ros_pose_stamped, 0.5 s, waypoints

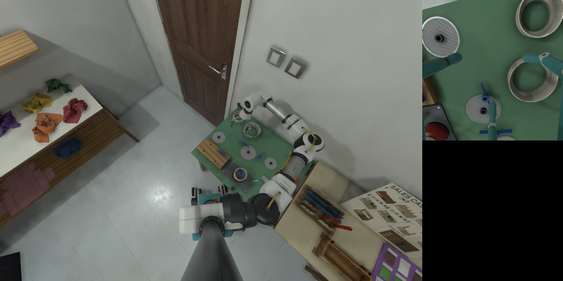R 593 -279 136, 3 5 -100, -1 -100 -5, 115, tips 0 -64 199, 55 32 200, -55 32 200. Base. Camera 88 -15 1080, 39 -3 -92, -9 -100 0
pose: {position: {x: 0.5926, y: -0.2793, z: 0.1364}, orientation: {x: -1.000, y: 0.004, z: -0.013, w: 0.024}}
gripper: {position: 0.1153}
thumb: {thumb_x: 0.0000, thumb_y: -0.0643, thumb_z: 0.1992}
index: {index_x: 0.0553, index_y: 0.0321, index_z: 0.1997}
middle: {middle_x: -0.0555, middle_y: 0.0318, middle_z: 0.1995}
base: {forward: 0.0000, left: 0.0000, turn_left: 0.000}

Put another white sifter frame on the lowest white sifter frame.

pose: {position: {x: 0.6292, y: -0.2877, z: 0.1247}, orientation: {x: -0.916, y: 0.400, z: -0.001, w: 0.020}}
gripper: {position: 0.1156}
thumb: {thumb_x: 0.0000, thumb_y: -0.0638, thumb_z: 0.1992}
index: {index_x: 0.0553, index_y: 0.0322, index_z: 0.1996}
middle: {middle_x: -0.0552, middle_y: 0.0319, middle_z: 0.1994}
base: {forward: 0.0002, left: 0.0000, turn_left: 0.000}
